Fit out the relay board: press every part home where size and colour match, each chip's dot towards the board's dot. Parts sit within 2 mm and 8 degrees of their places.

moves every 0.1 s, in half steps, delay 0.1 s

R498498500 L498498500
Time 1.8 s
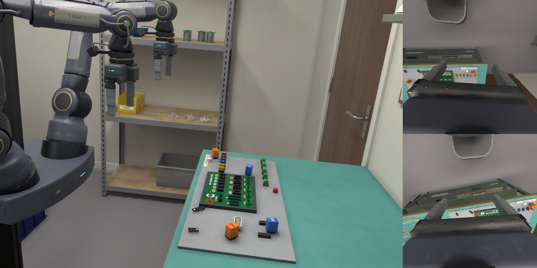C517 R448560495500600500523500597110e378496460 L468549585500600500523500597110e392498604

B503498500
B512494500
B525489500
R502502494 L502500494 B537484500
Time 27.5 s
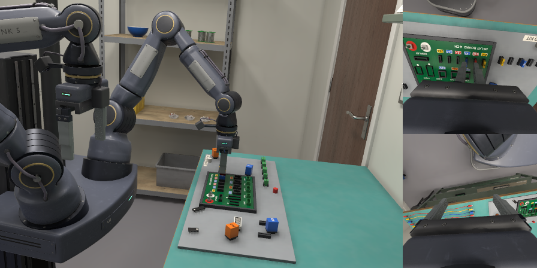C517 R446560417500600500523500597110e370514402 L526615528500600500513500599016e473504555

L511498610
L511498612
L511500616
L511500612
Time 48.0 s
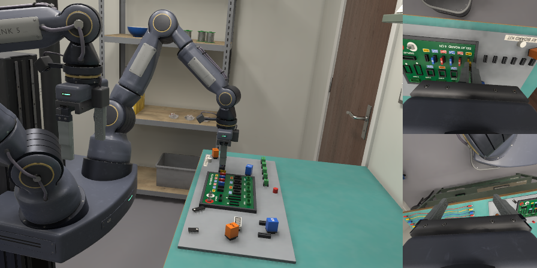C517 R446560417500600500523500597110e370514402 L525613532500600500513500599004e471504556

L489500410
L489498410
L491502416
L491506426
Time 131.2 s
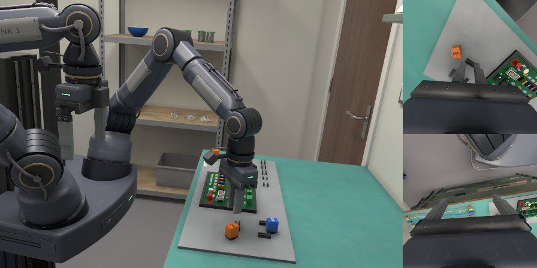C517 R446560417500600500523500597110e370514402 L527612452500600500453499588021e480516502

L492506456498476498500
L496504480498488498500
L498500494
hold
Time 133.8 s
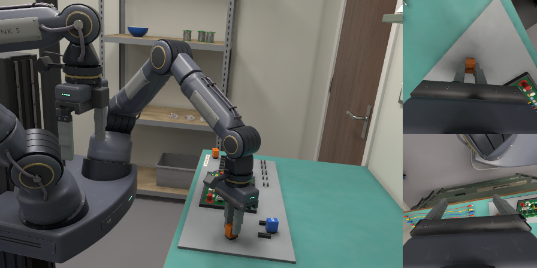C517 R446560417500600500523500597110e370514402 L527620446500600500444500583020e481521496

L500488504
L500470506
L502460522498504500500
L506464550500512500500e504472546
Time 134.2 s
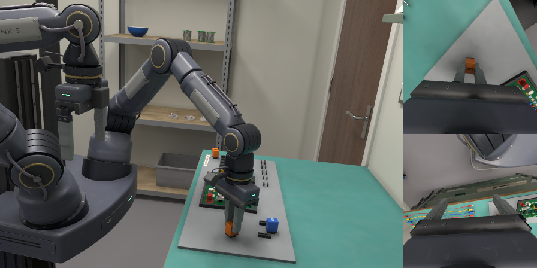C517 R446560417500600500523500597110e370514402 L527618447500600500444500583020e480520497

L513478580500518500500
L515490600500522500500
L517496610500526500500
L517498612500528500500
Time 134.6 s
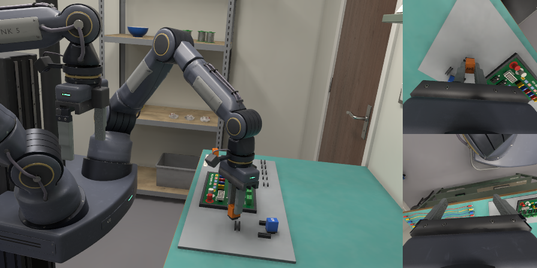C517 R446560417500600500523500597110e370513402 L529613461500600500454500589020e481514509

L517498612500526500500
L517498612502526500500
L517498614502526500500
L517500612500526500500
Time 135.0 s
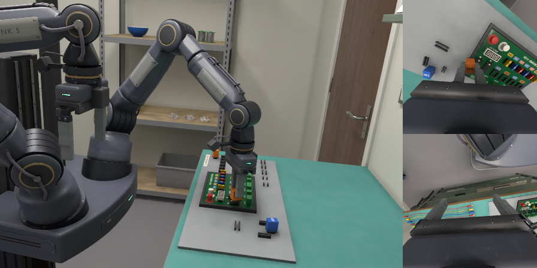C517 R446560417500600500523500597110e370514402 L533612487500600500475500597020e482508527

L517500614500526500500
L517498612500526500500
L517498610502526500500
L517498612502528500500
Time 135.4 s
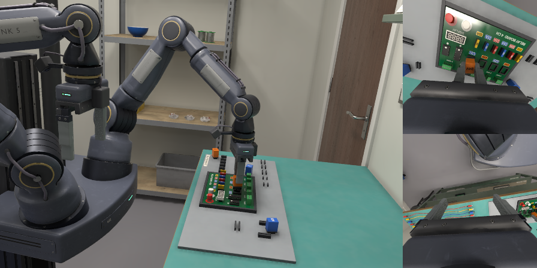C517 R446560417500600500523500597110e370513402 L537613510500600500493501600020e481507541

L515500604500526500500
L513500590500522500500
L509502564500516500500
L504504534
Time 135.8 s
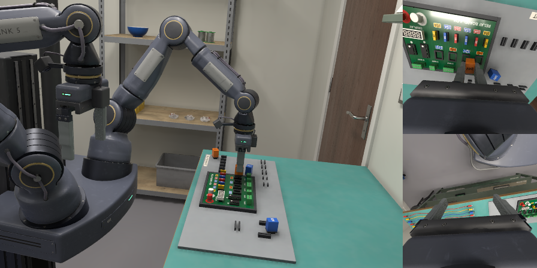C517 R446560417500600500523500597110e370513402 L540613530500600500511500599020e480508551

L500506512
hold
hold
hold
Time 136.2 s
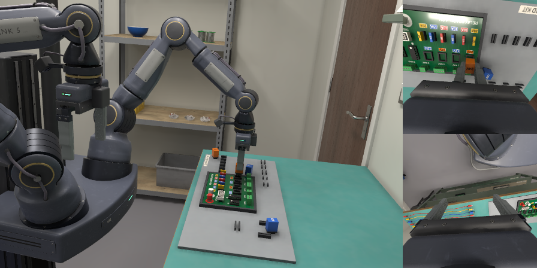C517 R446560417500600500523500597110e370513402 L540614533500600500513500599020e480508551

hold
hold
L498498498
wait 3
L498504502
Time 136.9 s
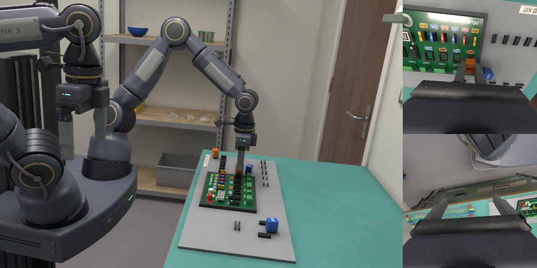C517 R446560417500600500523500597110e370513402 L540614533500600500513500599020e480508551

L496510502
L496516502
L498520502
L498528502
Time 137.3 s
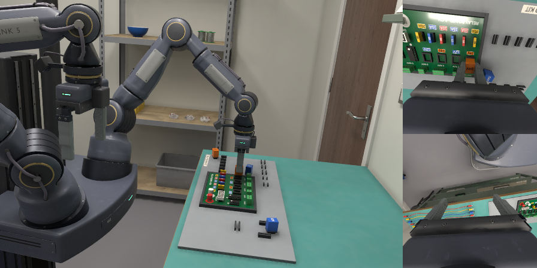C517 R446560417500600500523500597110e370513402 L540616533500600500513500599020e481508551

L500536502
L500536502
L500530502
L500516502
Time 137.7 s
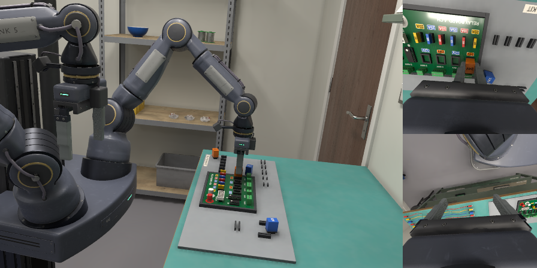C517 R445560417500600500523500597110e370513402 L540617533500600500513500599020e483509550

L500502502
L500500502
hold
hold
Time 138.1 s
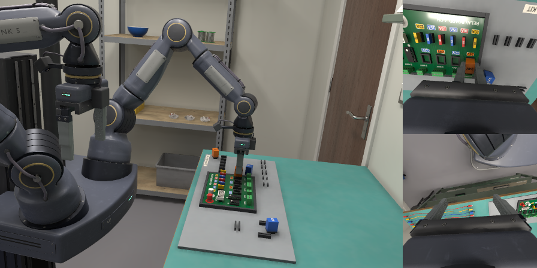C517 R446560417500600500523500597110e370514402 L540617533500600500513500599020e482509551

hold
L500500502500500500518
hold
hold
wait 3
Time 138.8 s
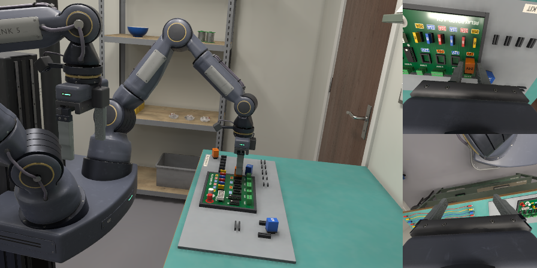C517 R446560417500600500523500597110e370513402 L540617533500600500513500599037e482509551

L498496500
L498478500
L500462502500502500500
L508460510500506500500
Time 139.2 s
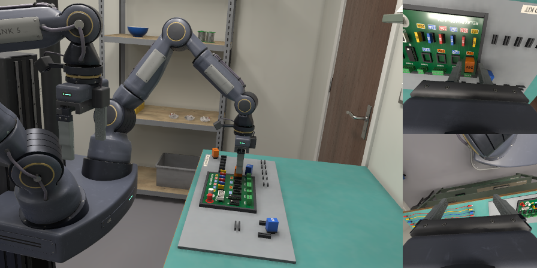C517 R446560417500600500523500597110e370513402 L540615533500600500513500599038e481508551

L518470524500512500500
L536488544500522500500
L547502556500528500500
L542512550500524500500
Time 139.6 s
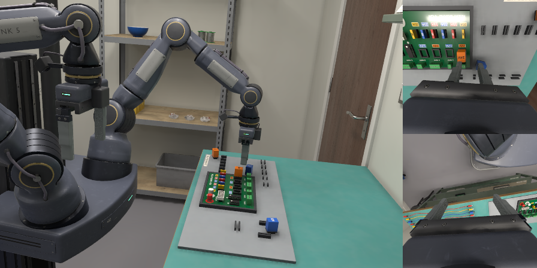C517 R446560417500600500523500597110e370513402 L547610541500600500527500596038e482510554

L528514534500516500500
L514510518500510498500
hold
hold
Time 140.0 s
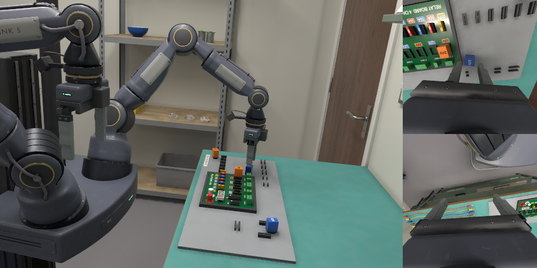C517 R446560417500600500523500597110e370514402 L551613545500600500535500594038e485512556

hold
L496516500500502500500
L496534500
L496536500500502500500
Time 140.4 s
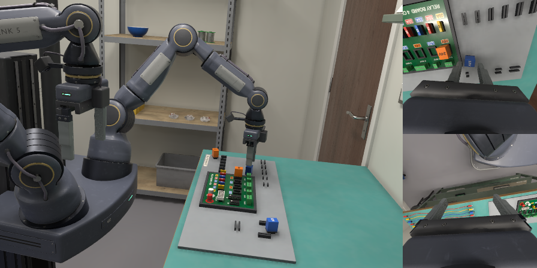C517 R446560417500600500523500597110e370513402 L551615545500600500536500593038e486513556

L498526502
L498514502
hold
hold
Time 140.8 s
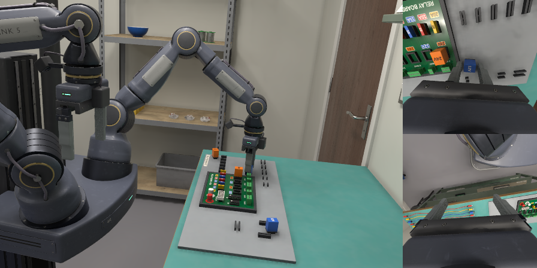C517 R446560417500600500523500597110e370513402 L551620545500600500536500593038e488515556

L498498500
L498498500500500500462
hold
hold
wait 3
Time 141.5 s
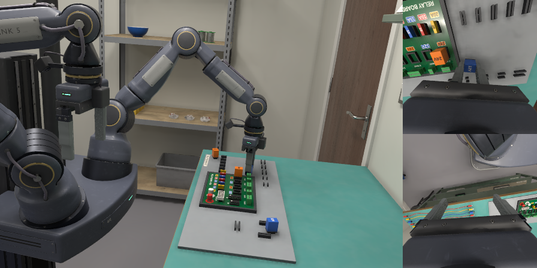C517 R446560417500600500523500597110e370513402 L551620545500600500536500593026e488515556

L498496500
L498480498500502500500
L496460492500508500500
L488434472500526500500
L480422450500546500500
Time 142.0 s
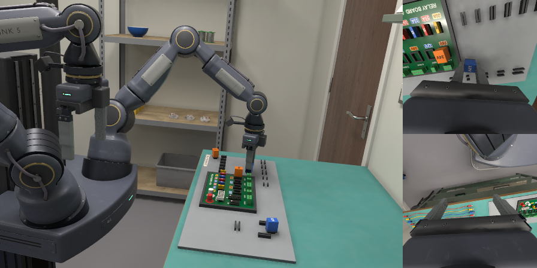C517 R446560417500600500523500597110e370514402 L550615544500600500540500592026e485512556

L471436430500566500500
L467466420500576500500
L467490414500580500500
L467496410500582500500
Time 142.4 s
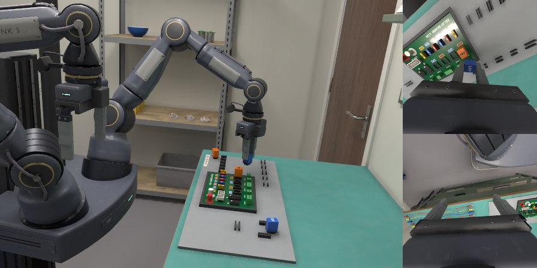C517 R446560417500600500523500597110e370513402 L545604529500600500578500563026e480508554

L465500412500582500500
L465502416500578500500
L469516424500572500500
L475532440500558500500
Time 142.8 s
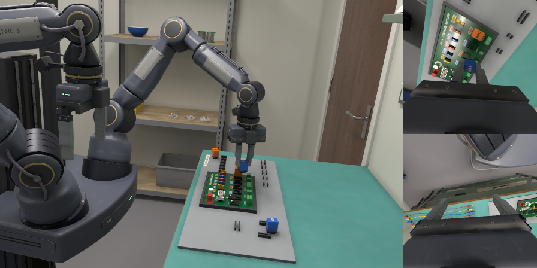C517 R446560417500600500523500597110e370513402 L539604513500600500599500516026e481509551

L486544464498534500500
L492544482498516500500
L496528498
hold
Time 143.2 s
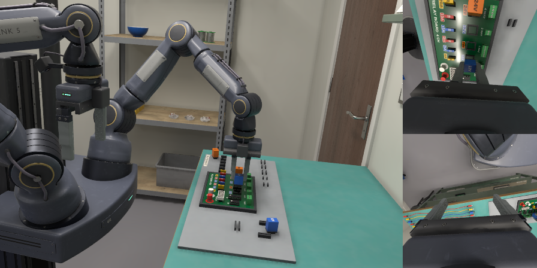C517 R446560417500600500523500597110e370513402 L536613504500600500599500487026e487512548

hold
L500498502500500500500
L500498502
hold
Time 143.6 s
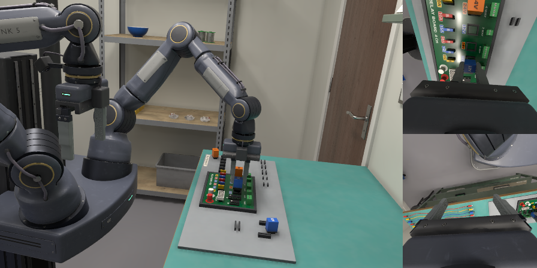C517 R446560417500600500523500597110e370514402 L536614504500600500599500487026e487512548

hold
hold
L498504500
L498512500
L498518502
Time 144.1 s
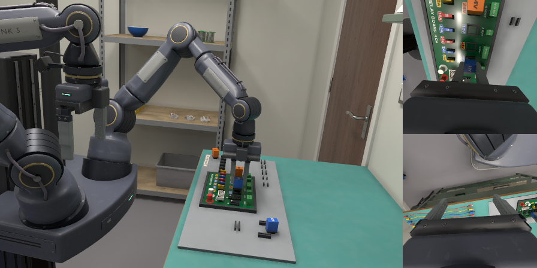C517 R446560417500600500523500597110e370513402 L536615504500600500599500487026e487513547

L498520502
L498528502
L498540502
L498540502
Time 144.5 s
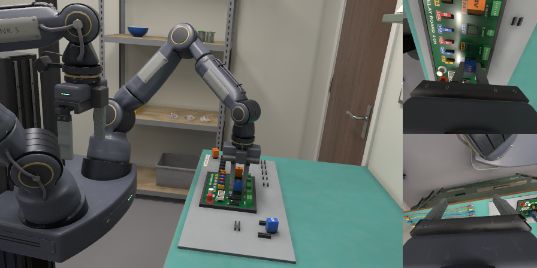C517 R446560417500600500523500597110e370513402 L536616504500600500599500487026e488513547

L500536502
L498518502
L498504502
L498500502
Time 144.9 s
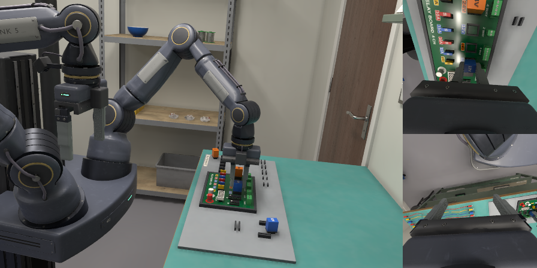C517 R446560417500600500523500597110e370514402 L536617504500600500599500487026e488513547

hold
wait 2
L500500500500500500512
hold
hold
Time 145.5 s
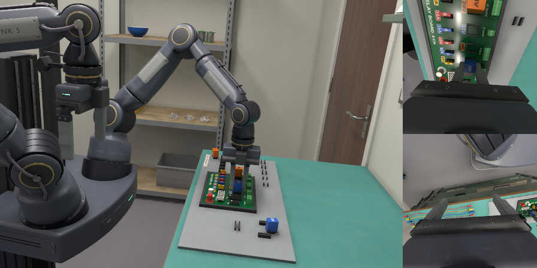C517 R446560417500600500523500597110e370513402 L536617504500600500599500487026e488513547

hold
L498496502
L496480502
L498462498
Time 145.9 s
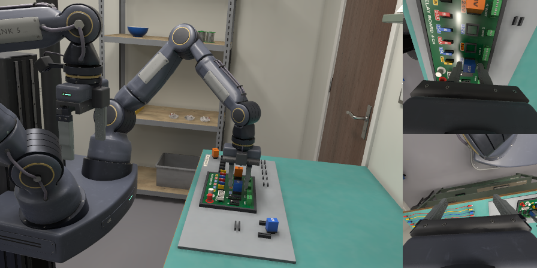C517 R446560417500600500523500597110e370513402 L536617504500600500599500487038e488513547

L504460484500498500500
L510472466500496500500
L519486440500494500500
L527494418500490500500
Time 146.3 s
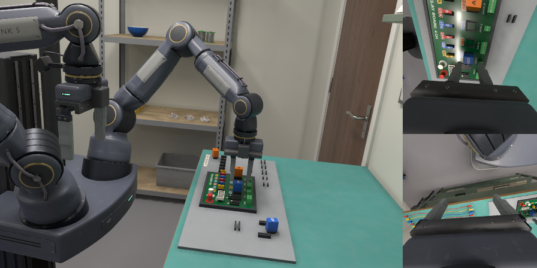C517 R446560417500600500523500597110e370513402 L538610500500600500599500489038e488513544

L531498404500490500500
L533500400500488500500
L533500400500488500500
L531500404500488500500
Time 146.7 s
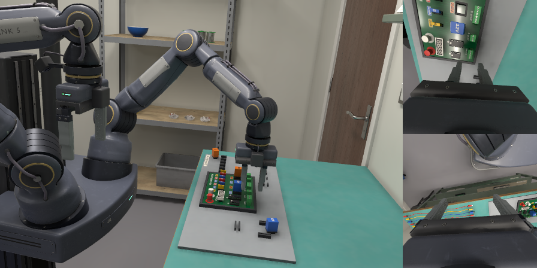C517 R446560417500600500523500597110e370514402 L545610480500600500600500497038e496521529

L531502402500490498500
L531506408498490498500
L523512430498492500500
L516514454
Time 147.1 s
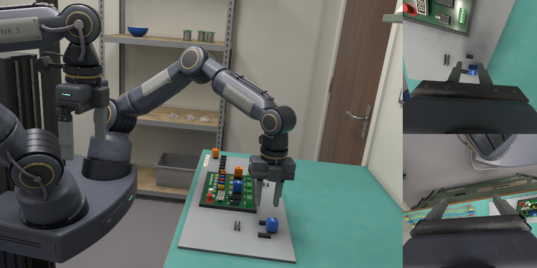C517 R446560417500600500523500597110e370514402 L551611462500600501600500504038e499529516

L508508478500498498500
hold
hold
hold
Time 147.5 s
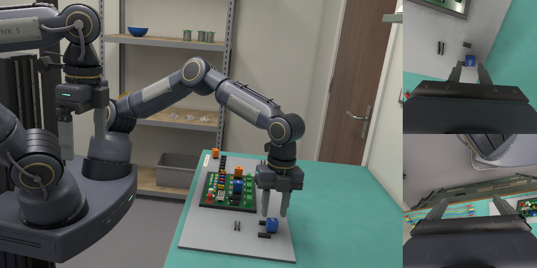C517 R446560417500600500523500597110e370514402 L553613455500600501600500506038e501534510

hold
hold
L500498504
hold
hold
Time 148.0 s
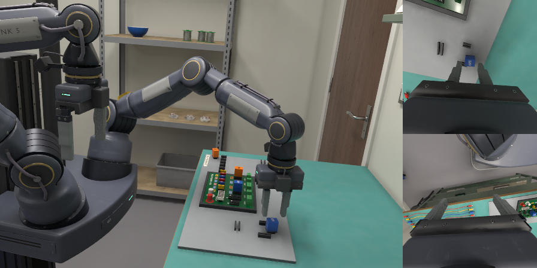C517 R446560417500600500523500597110e370514402 L554613455500600500600500506038e501534510

L498498504
hold
hold
L498516502
L498534502
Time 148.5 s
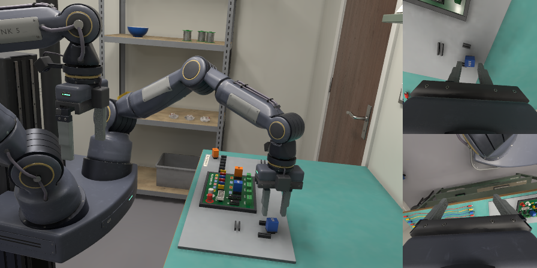C517 R446560417500600500523500597110e370514402 L554613456500600500600500506038e501534510

L500538502
L500526502
L498514502
hold
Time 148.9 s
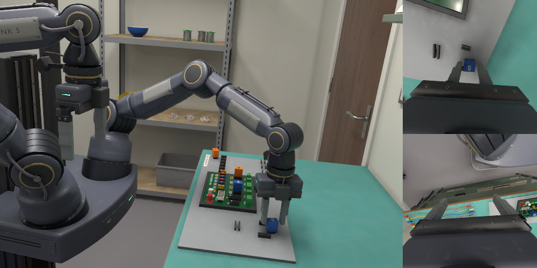C517 R446560417500600500523500597110e370514402 L554620456500600501600500506038e502537509

hold
hold
L498498502498500500462
hold
hold
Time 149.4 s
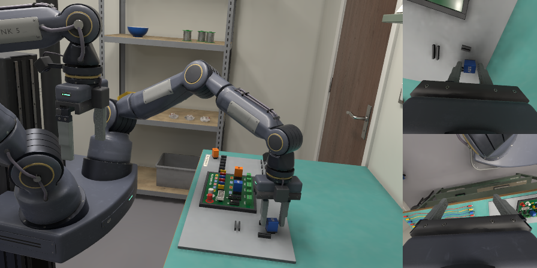C517 R446560417500600500523500597110e370514402 L554620456500600500600500506038e502537510

hold
hold
hold
L498488502
L498470506
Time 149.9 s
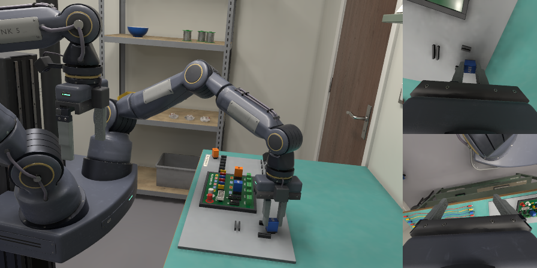C517 R446560417500600500523500597110e370514402 L554620456500600500600500506026e502536510

L494446520
L488424546500502500500
L485428572500506500500
L481454592500508500500
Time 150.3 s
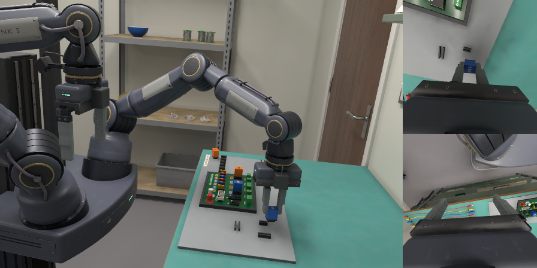C517 R446560417500600500523500597110e370514402 L553610460500600500600500506026e500530514

L479480602502508502500
L477492602502508502500
L477498602500508500500
L477500602500508500500
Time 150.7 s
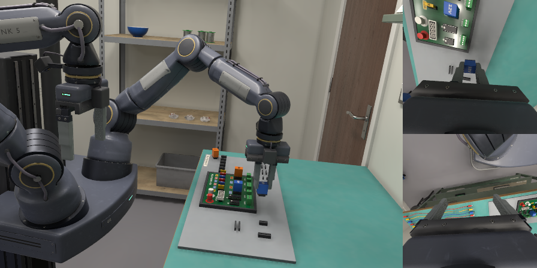C517 R446560417500600500523500597110e370514402 L548604482500600500600500499026e493517534

L477498604500508500500
L479498602500508500500
L479498602500508500500
L477500600500508500500
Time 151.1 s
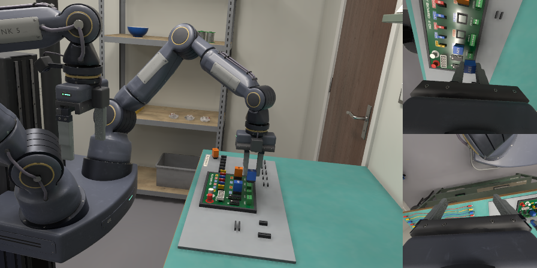C517 R446560417500600500523500597110e370514402 L543604503500600500600500493026e486511548

L479508594500508500500
L481524584502508500500
L487538560
L492546532
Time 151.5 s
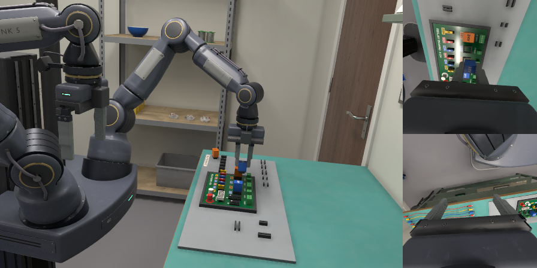C517 R446560417500600500523500597110e370513402 L540606520500600500599500488026e481509555

L496538510
hold
L498502500500500500500
hold
